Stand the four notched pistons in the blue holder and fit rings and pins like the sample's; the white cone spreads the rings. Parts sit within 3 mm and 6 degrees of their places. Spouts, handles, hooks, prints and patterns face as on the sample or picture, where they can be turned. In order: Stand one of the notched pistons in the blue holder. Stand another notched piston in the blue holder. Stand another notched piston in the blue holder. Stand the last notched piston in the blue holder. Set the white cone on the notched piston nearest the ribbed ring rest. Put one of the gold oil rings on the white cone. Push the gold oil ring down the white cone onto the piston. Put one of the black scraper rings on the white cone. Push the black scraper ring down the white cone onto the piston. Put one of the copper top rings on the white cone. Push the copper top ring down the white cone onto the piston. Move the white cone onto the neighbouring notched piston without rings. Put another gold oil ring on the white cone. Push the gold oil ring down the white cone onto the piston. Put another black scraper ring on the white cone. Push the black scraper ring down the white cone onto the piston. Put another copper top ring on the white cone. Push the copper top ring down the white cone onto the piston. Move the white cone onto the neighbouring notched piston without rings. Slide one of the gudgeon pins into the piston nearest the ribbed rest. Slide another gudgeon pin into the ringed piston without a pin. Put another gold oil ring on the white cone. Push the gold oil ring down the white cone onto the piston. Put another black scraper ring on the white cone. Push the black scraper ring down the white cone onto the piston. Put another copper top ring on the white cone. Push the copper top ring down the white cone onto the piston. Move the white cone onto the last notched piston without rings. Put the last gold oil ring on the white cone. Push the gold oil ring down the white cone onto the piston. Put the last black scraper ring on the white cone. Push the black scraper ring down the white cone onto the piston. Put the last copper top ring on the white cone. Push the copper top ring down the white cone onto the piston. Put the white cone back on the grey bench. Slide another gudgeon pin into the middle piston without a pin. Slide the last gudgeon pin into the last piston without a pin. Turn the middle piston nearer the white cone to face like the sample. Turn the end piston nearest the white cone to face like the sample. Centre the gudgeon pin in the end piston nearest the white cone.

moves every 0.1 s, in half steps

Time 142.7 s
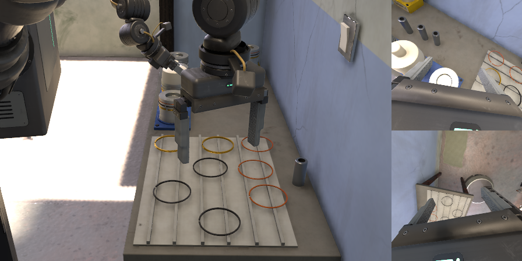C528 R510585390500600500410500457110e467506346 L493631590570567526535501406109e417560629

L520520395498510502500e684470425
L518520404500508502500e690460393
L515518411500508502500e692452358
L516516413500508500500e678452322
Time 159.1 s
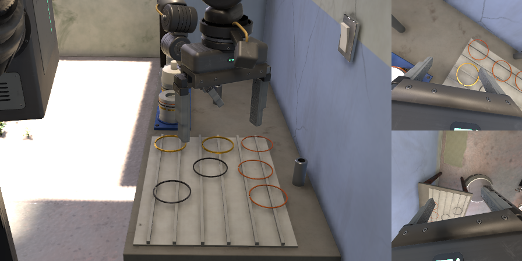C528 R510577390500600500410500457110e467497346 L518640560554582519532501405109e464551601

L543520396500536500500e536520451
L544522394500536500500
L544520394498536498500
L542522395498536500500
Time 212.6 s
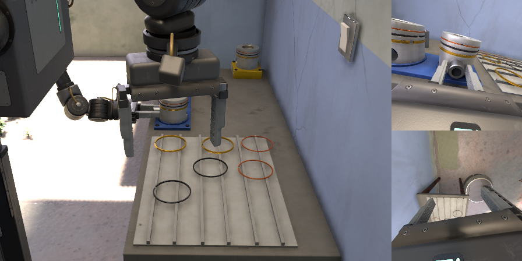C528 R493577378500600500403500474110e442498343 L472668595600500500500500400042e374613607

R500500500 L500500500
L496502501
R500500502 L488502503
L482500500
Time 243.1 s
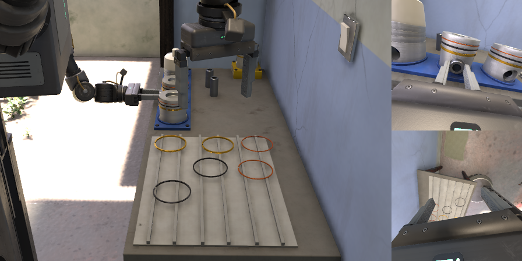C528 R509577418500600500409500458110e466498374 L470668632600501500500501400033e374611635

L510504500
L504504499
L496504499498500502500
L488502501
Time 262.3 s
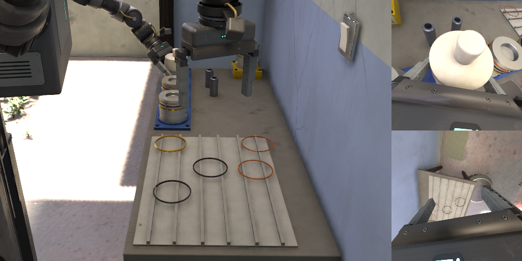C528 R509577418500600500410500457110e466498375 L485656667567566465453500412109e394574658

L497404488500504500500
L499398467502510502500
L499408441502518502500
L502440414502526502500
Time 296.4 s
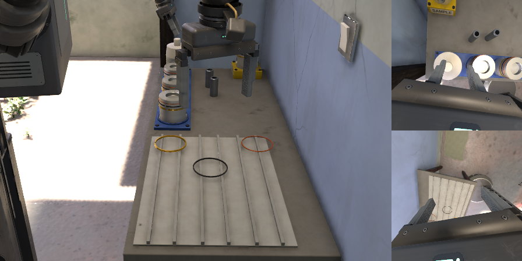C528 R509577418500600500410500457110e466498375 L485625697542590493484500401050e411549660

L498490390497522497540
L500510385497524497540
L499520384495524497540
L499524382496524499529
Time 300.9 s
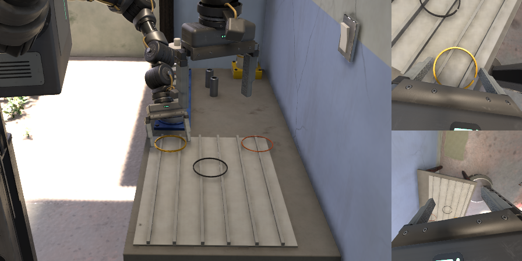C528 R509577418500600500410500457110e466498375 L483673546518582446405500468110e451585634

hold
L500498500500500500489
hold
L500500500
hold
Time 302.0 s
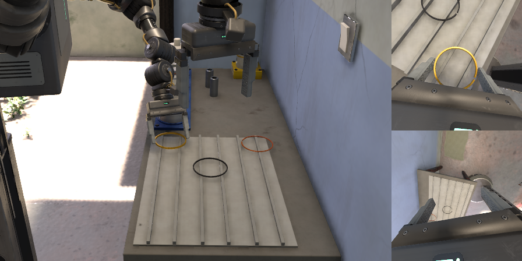C528 R509577418500600500410500457110e467498375 L483670546518582446405500468100e451582636

L499412523500496500500
L501408543500492500500
L503416563500488500500
L504436583500484500500
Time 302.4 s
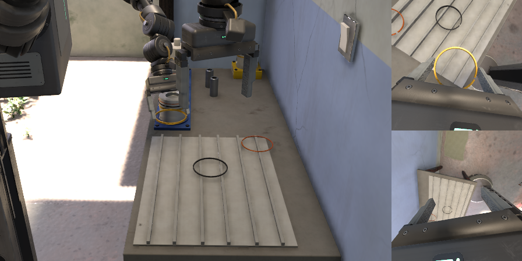C528 R509577418500600500410500457110e466498375 L483652553521582447407500464100e445568644

L503454598500482500500
L503470606500482500500
L503480606500480500500e417468541
L503484608500480500500e417470534
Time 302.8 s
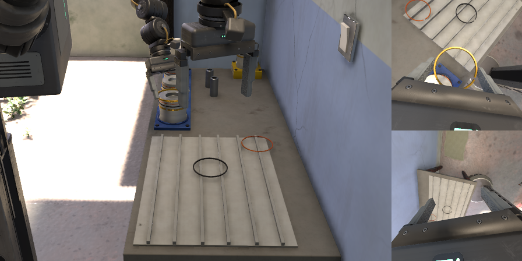C528 R509577418500600500410500457110e466498375 L484643573528582450412500452100e428560655

L504482610500480500500e418476528
L505482609500478500500e423476523
L504484610500478500500e426480518
L504484610500478500500
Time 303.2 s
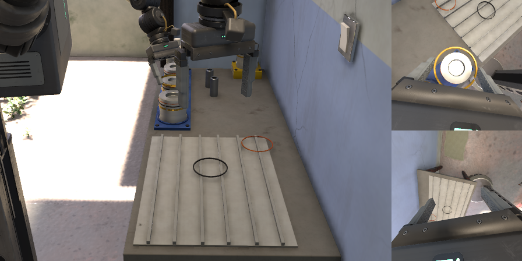C528 R509577418500600500410500457110e466498375 L484639597536582455421500439100e411555660

L504484610500480502500
L504482610500478500500
L504484610500478500500
L504484610500478500500
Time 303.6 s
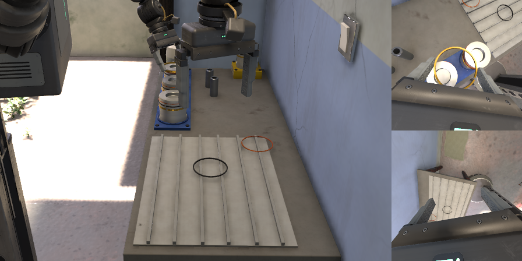C528 R509577418500600500410500457110e466498375 L484636623543582461433500426100e398553661

L504482612502478500500
L502482610502478500500
L504482610500480500500
L504484610500480500500
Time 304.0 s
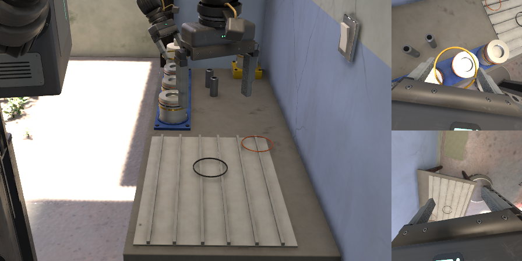C528 R509577418500600500410500457110e466498375 L485632647548582468446500416100e393552661

L504482612500478500500
L504484610500478500500
L504482610502478500500
L502484610502478502500
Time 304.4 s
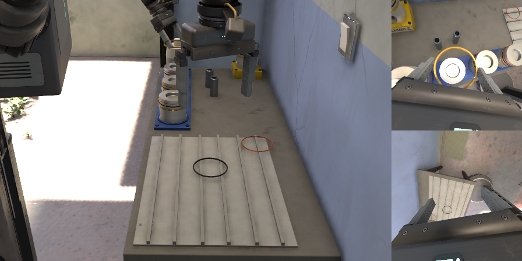C528 R509577418500600500410500457110e466498375 L485629668552582475458499409100e394552661

L502484610500480502500e534490499
L504484610500480500500
L505488609502480500500
L502520592502482500500
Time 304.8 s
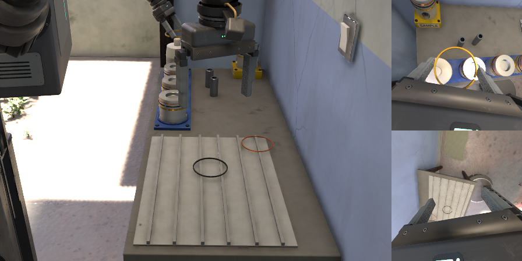C528 R509577418500600500410500457110e466498375 L485625692555582483472499404100e403551661

L501546571502486500500
L499554543
L501544516
L500524502500498500500
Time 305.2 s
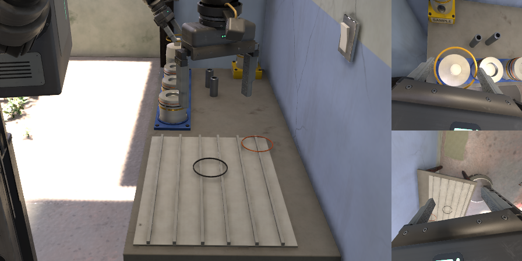C528 R509577418500600500410500457110e466498375 L485634705556582488479500402100e412556659

hold
hold
L500500498502500502500
hold
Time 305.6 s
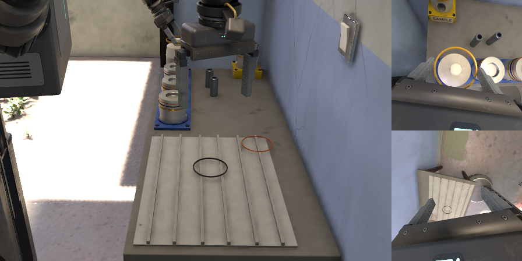C528 R509577418500600500410500457110e466498375 L485635704556582489480500402100e412556659

L500500500500500500500
hold
hold
L496512501
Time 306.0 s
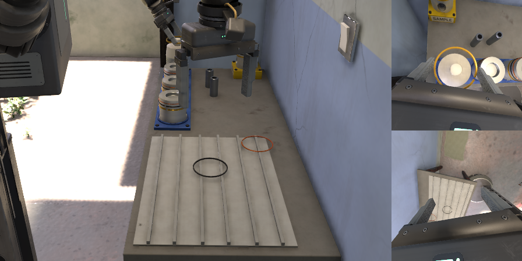C528 R509577418500600500410500457110e466498375 L485635705556582489480500402100e412556659

L494526501
L496536501
L498538502
L498536502
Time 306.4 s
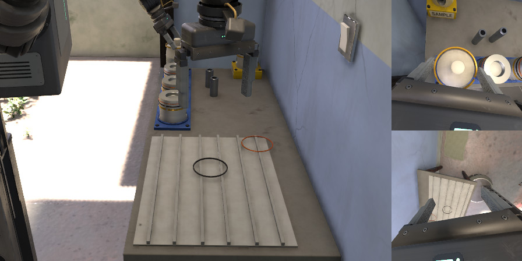C528 R509577418500600500410500457110e466498375 L484642705556582488480500402100e413560659

L500530500500500500506
L500518500
hold
hold
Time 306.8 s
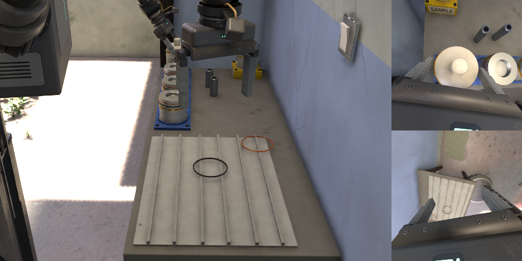C528 R509577418500600500410500457110e466498375 L484646705556582488480500402106e415563658

L500498500500498500500
L500498500501490496500
L502496500502480489500
L500492500501472485500
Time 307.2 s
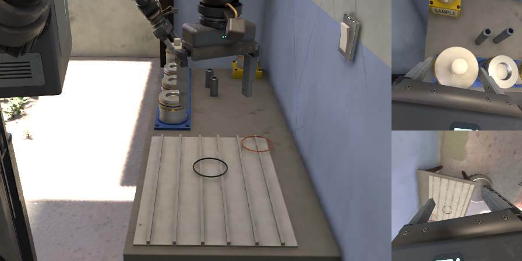C528 R509577418500600500410500457110e466498375 L485646705559580493487501401106e409563659

L500488502500470484500
L502490502500468484500
L504490501500468484500
L502490500500468484500
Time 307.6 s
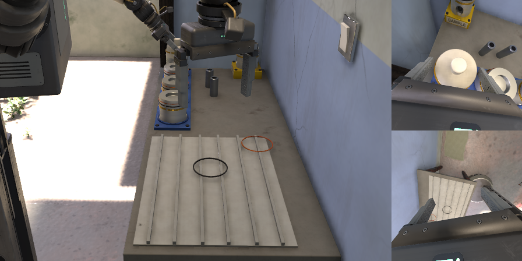C528 R509577418500600500410500457110e466498375 L485644705568573509511502401106e397561660

L500490500500470484500
L500492500501474485500
L500496500501478487500
L500498502
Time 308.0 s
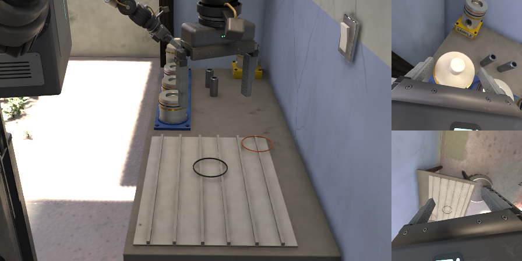C528 R509577418500600500410500457110e466498375 L485642705572566522529500404106e392560661

L500500500500496498500
hold
L500500500500500500490
hold
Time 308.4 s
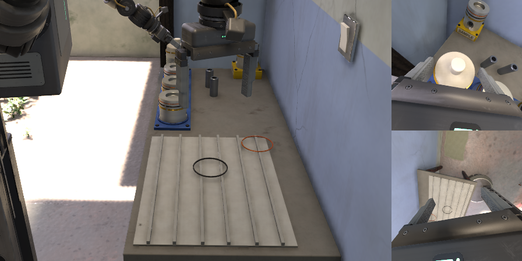C528 R509577418500600500410500457110e466498375 L485642706572564525532500405102e392560661

hold
hold
L500502500
L500516500
L500532500500500500503
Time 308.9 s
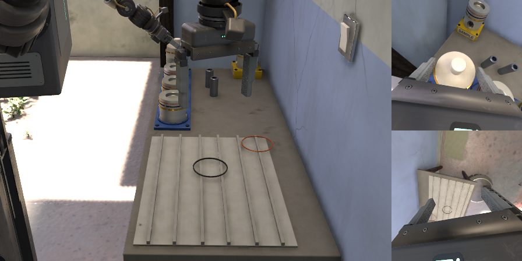C528 R509577418500600500410500457110e466498375 L485643706572564525532500405096e393560661

L500540500
L498546498
L496556499
L496564499
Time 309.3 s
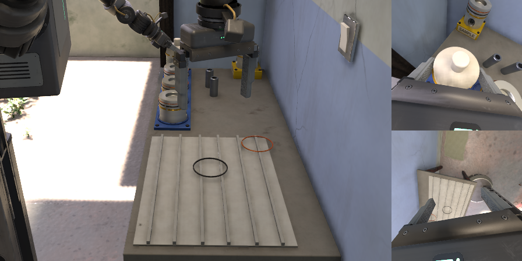C528 R509577417500600500410500457110e466498375 L486648706574562526532500405099e396565660

L498570498
L504556501
L502540500
L500532498
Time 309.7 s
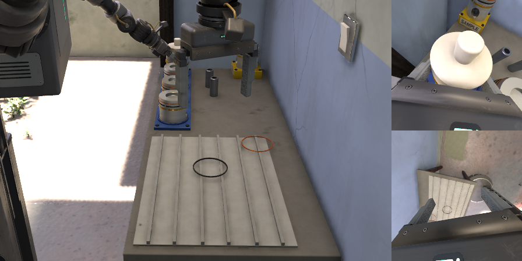C528 R509577418500600500410500457110e466498375 L485657706573563525532500405099e399570659

L500524498
hold
L500518500
hold
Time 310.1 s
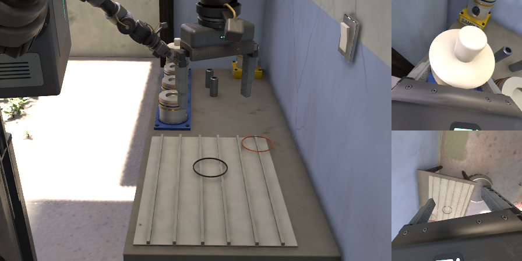C528 R509577418500600500410500457110e466498375 L485658706573563525532500405099e400571659

L500518498499502504510
hold
hold
L502512502
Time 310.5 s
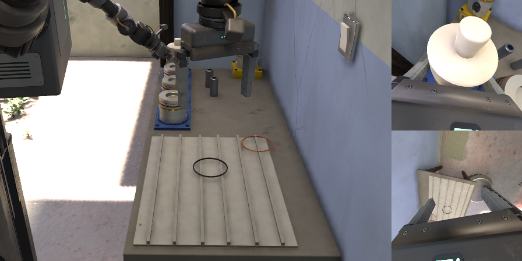C528 R509577418500600500410500457110e466499375 L485660705573564524532500405109e400572658

L502498502
L502478502
L502452500
L500424500
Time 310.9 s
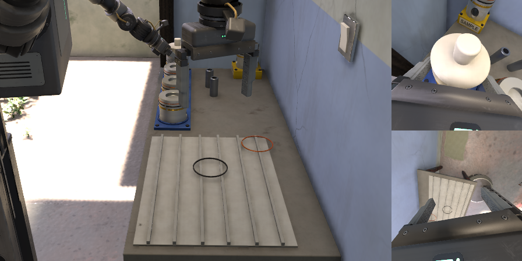C528 R509577418500600500410500457110e466498375 L485656706573564524532500405109e398568659

L500402498
L502390489
L503390475500504500500
L509410447500512502500
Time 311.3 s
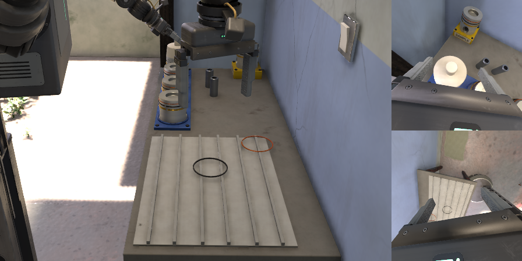C528 R509577418500600500410500457110e466498375 L486632702573564523530501405109e388556661

L513436419501516504500
L517468398501520504500
L519496389501522504500
L518514386501524504500
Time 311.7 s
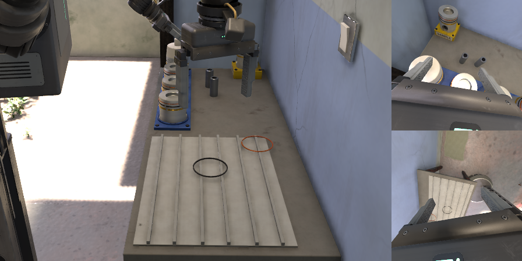C528 R509577418500600500410500457110e466498375 L490626680574566513516503401109e383551660

L518520386501524504500
L518522384501524504500
L518522384501524506500
L516522384501524506500
